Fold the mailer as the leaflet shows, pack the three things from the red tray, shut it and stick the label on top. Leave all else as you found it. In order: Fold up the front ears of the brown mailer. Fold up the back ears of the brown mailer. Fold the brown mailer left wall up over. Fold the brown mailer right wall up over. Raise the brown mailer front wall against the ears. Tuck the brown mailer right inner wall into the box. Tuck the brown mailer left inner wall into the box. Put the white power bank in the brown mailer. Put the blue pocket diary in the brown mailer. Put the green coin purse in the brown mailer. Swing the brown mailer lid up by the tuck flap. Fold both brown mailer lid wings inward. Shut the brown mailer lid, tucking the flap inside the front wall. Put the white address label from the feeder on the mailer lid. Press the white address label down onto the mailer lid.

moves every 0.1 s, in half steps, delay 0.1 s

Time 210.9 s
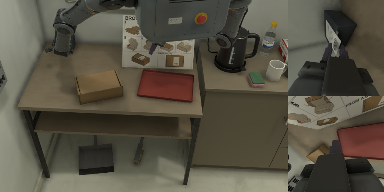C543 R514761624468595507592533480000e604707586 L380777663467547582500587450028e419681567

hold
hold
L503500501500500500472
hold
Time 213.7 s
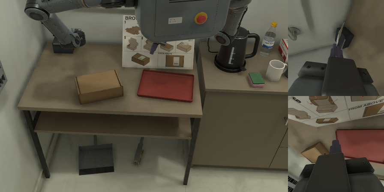C543 R516761625469595502595531493000e603705590 L406751647472547584497587450000e398656553

hold
hold
B500500504
B499501513
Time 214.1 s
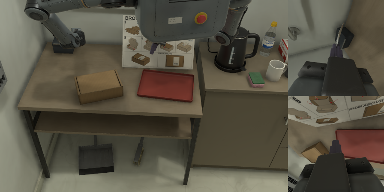C543 R516761625469595502595531493000e603705590 L406751647472547584497587450000e398656553

B498501527
B497501540
B496502552
B496502561
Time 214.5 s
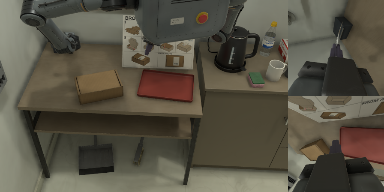C543 R507761621469595499595531502000e598705594 L395751633464547580502587450000e396656542

B496502568
B495503571
B495503571
B495502569
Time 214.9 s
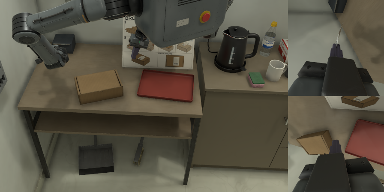C543 R488761611470595493592531522000e584705603 L377751599448547571512587452000e397656511

B495502565
B496502557
B497502547
R499500503 B498501535
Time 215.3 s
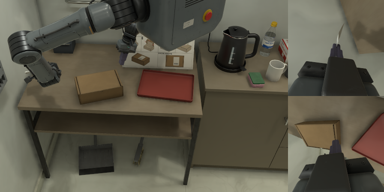C543 R474761597472595487586531539000e569705609 L367751564435547560521587455000e404656481

B499501521
hold
hold
hold
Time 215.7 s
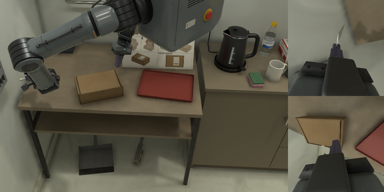C543 R470761594472595486584531544000e562705610 L365751555432547556523587456000e407656470

hold
hold
hold
hold
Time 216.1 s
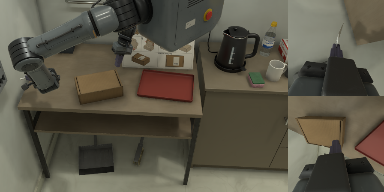C543 R470761594472595486584531544000e563705610 L365751555432547556523587456000e407656471

R502502510501476497500e484478542 L541498512500502500500
R507504521505452496500e468454579 L583496523500506500500
R511502533506444495500e463442583 L598496532500506500500e511526499
R512504525504448494500e464442570 L595498529500506500500e511532506
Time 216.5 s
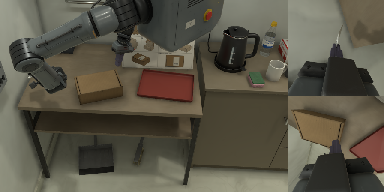C543 R471762597478596482572528563000e559700619 L376750559433547558522587455000e408657471

R509502514500468496500e475462540 L594498523500506500500e508530518
L594496527500508500500e507530525
R500500500500498500500 L594496527500508500500e510536531
L596496526501506502500e512540536
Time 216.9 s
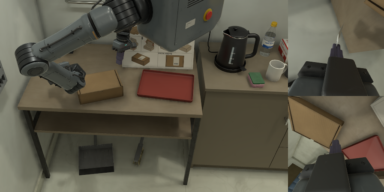C543 R472762600484597479559526576000e554692628 L398749565437547561520586454000e410664474

L594496527500506500500e523550531
L595498529500506500500e536562512
L594498527500508500500e549570502
L596498526501508502500e556572498
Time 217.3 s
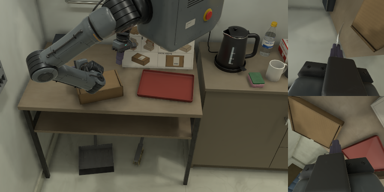C543 R472762600484597479559526577000e554692628 L419749571440548564518586453000e415675480

L594500527501506502500e565576498
L591510526500506500500e575574496
L580534525e583570495
L564552519e585562494
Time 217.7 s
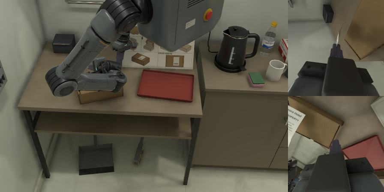C543 R472762600484597479559526577000e554692628 L440750577443548567515586452000e429691480

L538538511e555536495
hold
L497500499
hold
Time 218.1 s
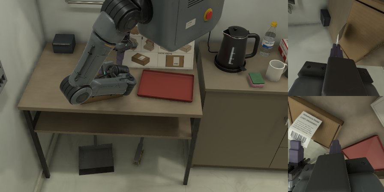C543 R472762600484597479559526577000e554692628 L446757579443547567515586452000e442700479

L502502499
L497514493e508504490
L492524484500498500500e519508478
L498526481e518506481
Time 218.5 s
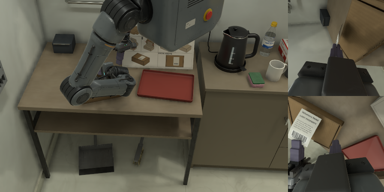C543 R472762600484597479559526577000e554692628 L446759578443547567515586452000e442700478

R495502498 L505524482e511504491
R458514486e455486499 L506522484
R419526473e417480483 L504524485
R401528466e405482462 L500530485
